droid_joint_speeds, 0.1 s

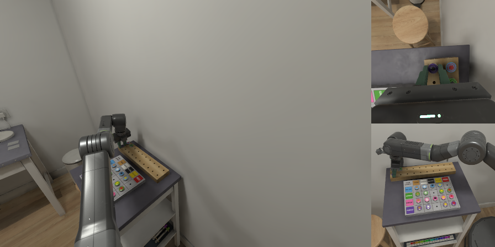R joints 27 78 15 7 74 -28, 775 -402 45, 25 0 -97, 1 -100 0, 25. Torso joints 397. Camera -107 -70 685, 58 -65 -49, -75 -67 0

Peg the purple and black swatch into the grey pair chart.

[0.00, -0.07, -0.11, -0.01, 0.18, 0.02, 1.00, 0.001]
